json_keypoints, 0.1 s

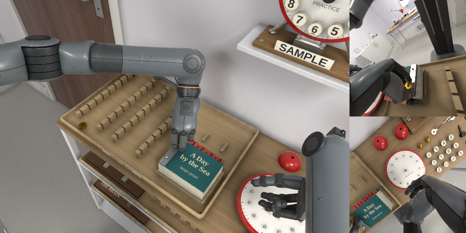R 533 -314 168, -28 81 -52, 16 -50 -85, 45, tips 17 16 123, 26 78 125, 6 78 124, -13 40 66. L 551 -51 101, 0 0 -100, 79 62 0, 17, tips 18 -30 123, 25 -64 124, 6 -63 124, -14 -43 56. Base. Camera 193 -340 727, 50 43 -75, 67 -74 2
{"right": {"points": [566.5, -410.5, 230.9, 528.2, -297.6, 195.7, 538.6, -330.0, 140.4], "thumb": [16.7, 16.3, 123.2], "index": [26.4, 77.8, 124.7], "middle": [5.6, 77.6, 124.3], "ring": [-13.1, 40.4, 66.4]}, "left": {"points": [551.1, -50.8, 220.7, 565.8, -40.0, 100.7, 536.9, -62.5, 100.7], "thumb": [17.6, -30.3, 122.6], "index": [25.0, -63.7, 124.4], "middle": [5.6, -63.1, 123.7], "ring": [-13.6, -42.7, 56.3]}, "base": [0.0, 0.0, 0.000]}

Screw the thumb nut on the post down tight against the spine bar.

{"right": {"points": [566.8, -410.8, 230.6, 528.5, -297.9, 195.5, 539.0, -330.2, 140.1], "thumb": [16.8, 16.1, 123.2], "index": [26.1, 77.9, 124.6], "middle": [5.6, 77.7, 124.3], "ring": [-13.2, 40.4, 66.5]}, "left": {"points": [551.8, -53.5, 221.2, 561.6, -48.1, 101.2, 541.2, -57.7, 101.2], "thumb": [18.1, -32.7, 122.1], "index": [25.0, -62.2, 123.9], "middle": [5.6, -61.5, 123.2], "ring": [-13.4, -42.3, 56.6]}, "base": [0.2, 0.0, -0.001]}
